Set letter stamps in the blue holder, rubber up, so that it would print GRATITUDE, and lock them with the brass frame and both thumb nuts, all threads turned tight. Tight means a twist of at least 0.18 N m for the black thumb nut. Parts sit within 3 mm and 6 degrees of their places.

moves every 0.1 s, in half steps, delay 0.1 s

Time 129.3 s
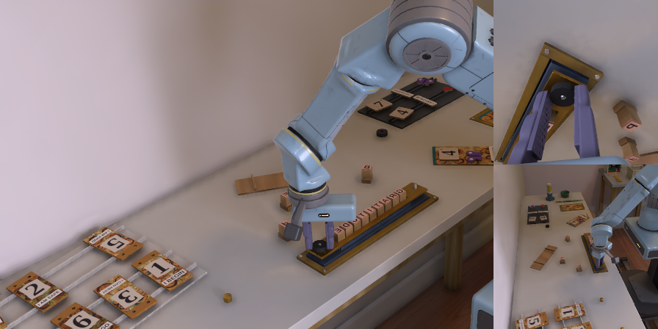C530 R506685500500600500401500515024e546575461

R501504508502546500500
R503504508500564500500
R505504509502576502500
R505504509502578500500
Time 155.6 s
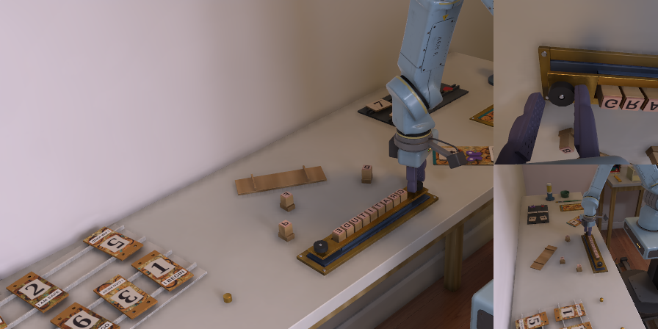C530 R558685537500600500455500411033e574560508

R514500500500388500500
R514500502500388500500e527498522
R513500506500386500500
R511500508500386500500
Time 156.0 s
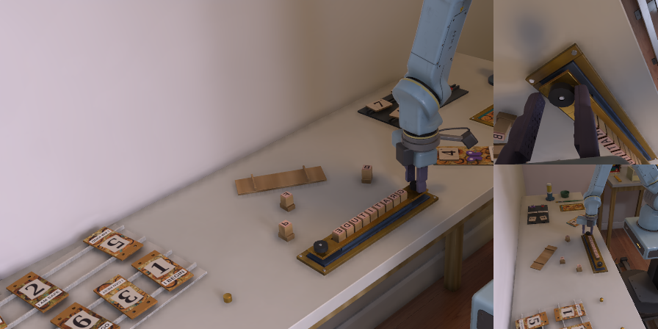C530 R561685537500600500539500408033e581559514

R511500512500388500500
R508500513500388500500
R504500515500386500500
R500500514500388500500
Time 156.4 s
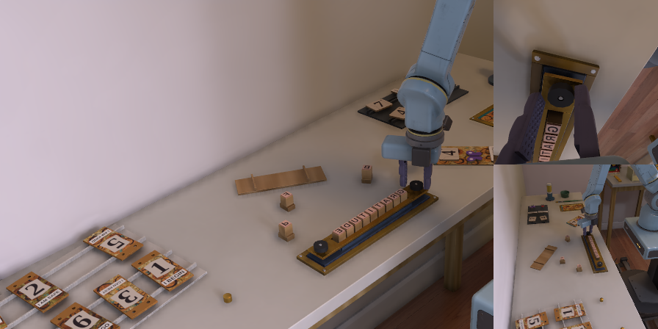C530 R563685540500600500596500471033e589559520

R498500514500390500500
R498500512500418500500
R497502508500448500500e510506514
R496502501500474500500e499502504
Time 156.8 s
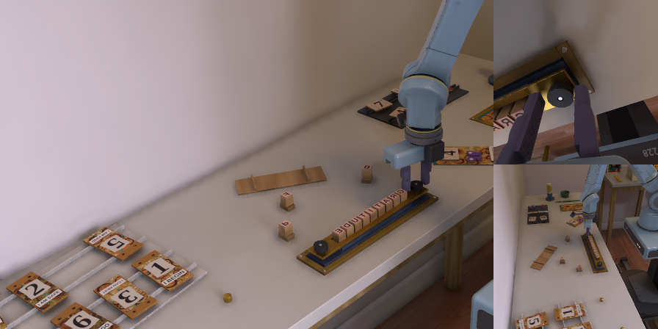C530 R563685543500600500589500546033e596561527

R494500497500492500467
hold
hold
hold
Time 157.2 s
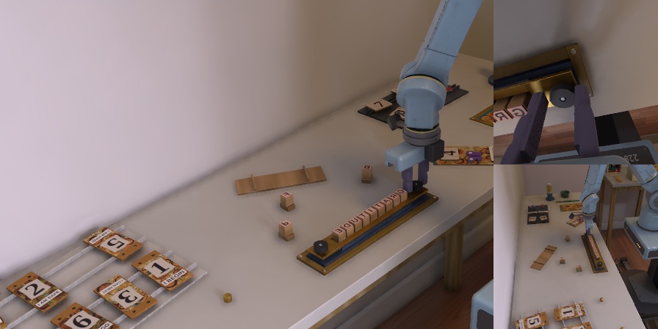C530 R562685543500600500583500556025e595561527

hold
R500500500
hold
hold
R500502498500518500500
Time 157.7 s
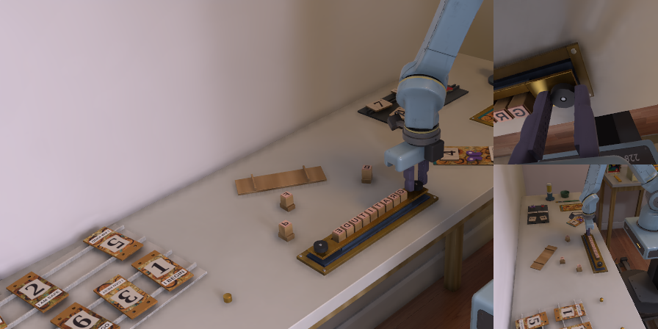C530 R562685542500600500583500556024e595561527

R503504496500540500500
R503504492500570500500
R501504490500598500500
R499504490500608500500
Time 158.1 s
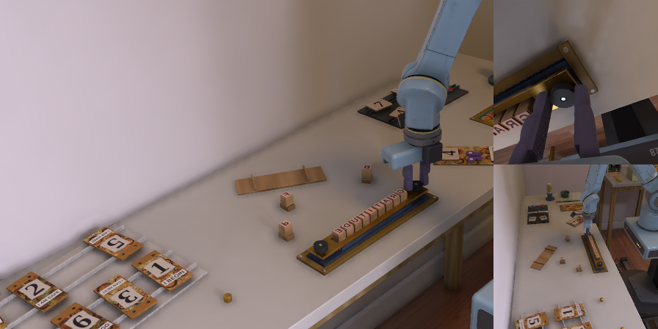C530 R562686542500600500596500528024e593561525

R497504490500614500500
R495504489500614500500
R493504489500614500500
R491504491500612500500e464500471
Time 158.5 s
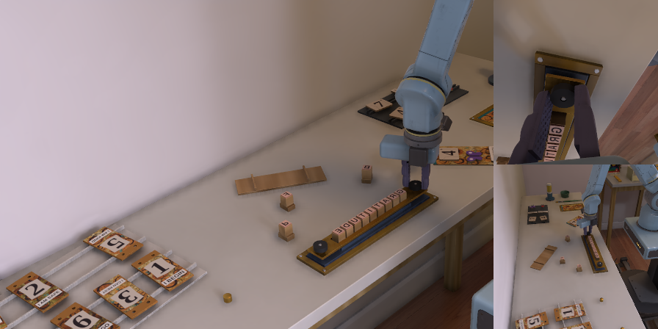C530 R562686539500600500586500448024e587559519

R491504495500612500500e462502470
R490504497500612500500e463504473
R488504498500614500500
R490504503500614500500
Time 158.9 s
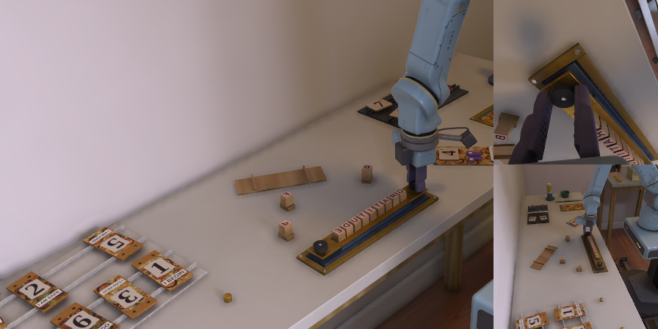C530 R560686538500600500517500402024e579559513

R489504505500614500500
R491504507500612500500
R493504509500614500500
R494504511500614500500
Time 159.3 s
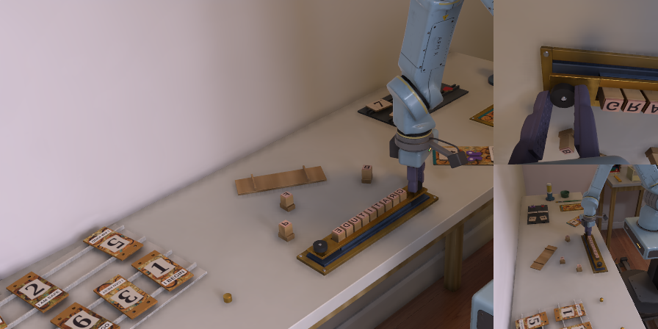C530 R557686538500600500438500422024e572561507

R498504514500612500500e456518470
R500504514500612500500e454522469
R504504515500616500500e457522474
R506504513500614498500e459524476
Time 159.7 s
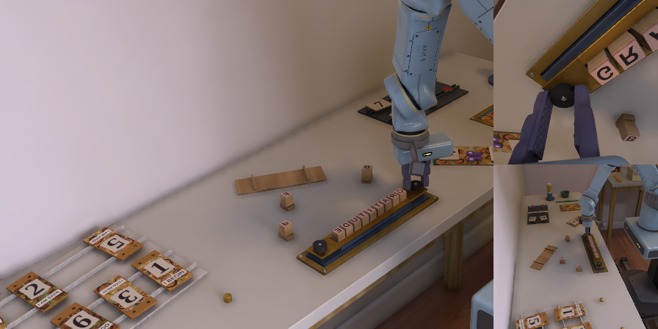C530 R556686540500600500400500496024e564564500

R510504514502612498500e459526476
R513504512502614498500e459528474
R513504508500610500500e459532474
R511504506500604500500e461532474
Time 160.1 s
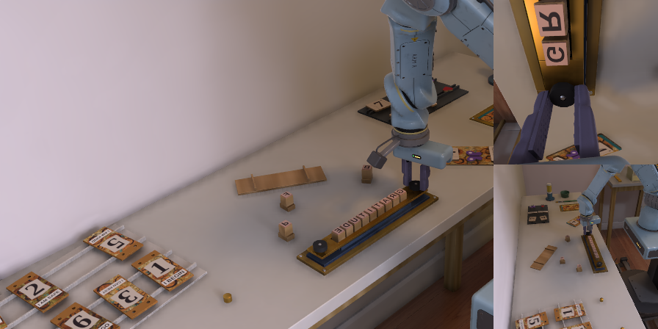C530 R557686543500600500431500572023e555569495

R512504504502594500500
R510504503502588500500
R510504501502584500500
R510504501502582500500
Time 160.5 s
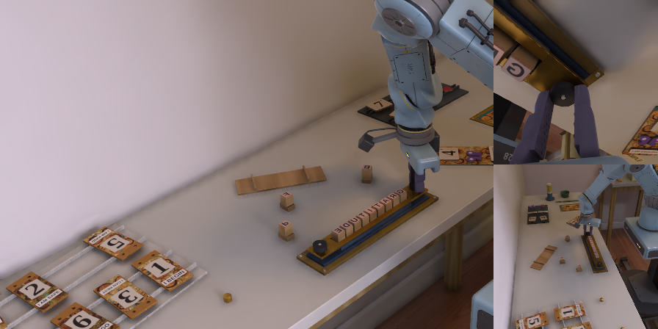C530 R559686544500600500496500600023e548575490

R510502499500584500500
R508502499500584498500
R506502497502584498500
R507502495502584500500
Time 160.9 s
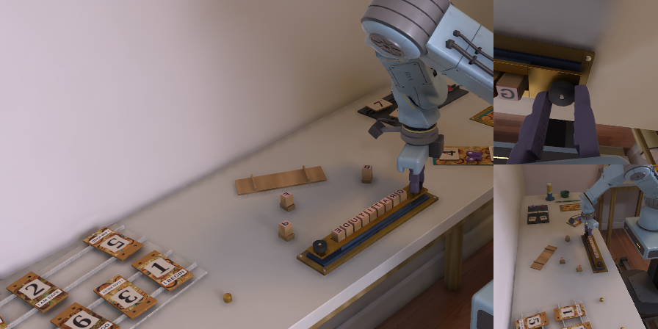C530 R561686543500600499553501585025e543581486

R507502495502580500500
R505502497500560500500
R504502499500540500500
R504502501500524498500
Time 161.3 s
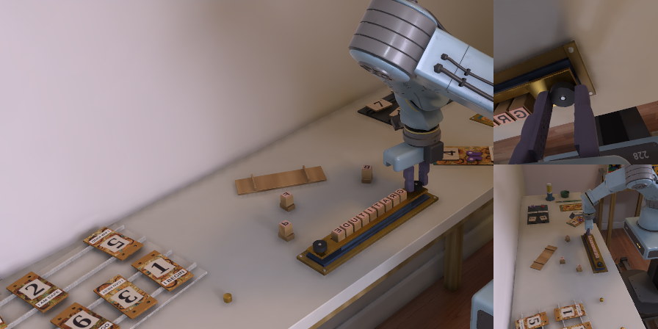C530 R562686542500600500589501546024e538586481

hold
hold
R502502500502510500500
R504502501502522500500
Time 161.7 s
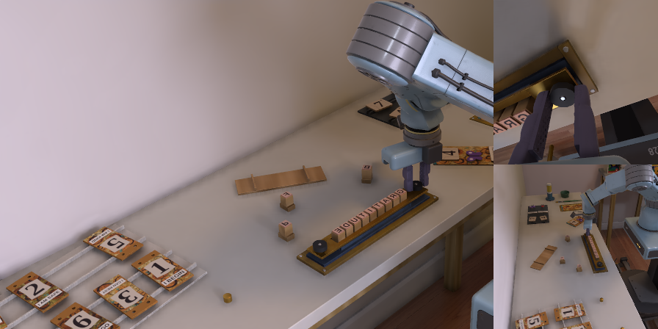C530 R562686542500600499593500538024e537588481

R504502499500540498500e484526488
R503502496500552498500
R503502496500546498500
R503502496500530500500
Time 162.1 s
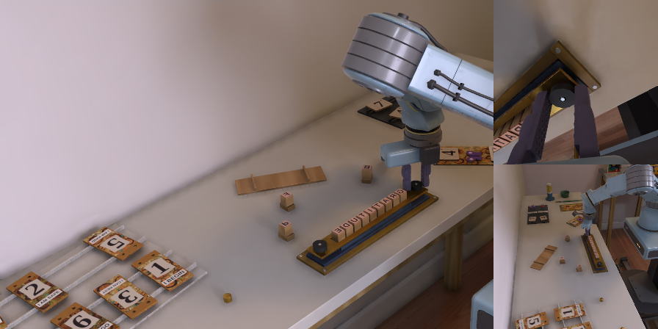C530 R562686541500600500599500513025e535591478

R502502500500514500500
hold
hold
hold
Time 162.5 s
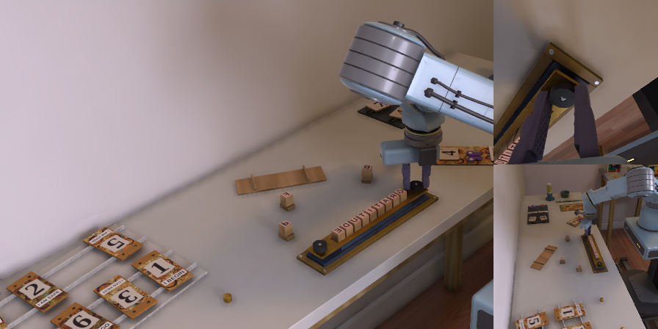C530 R562686541499600500600501500024e534593477

R502502500500500498510
R502502500500500498508
hold
R502500500500500500500
hold
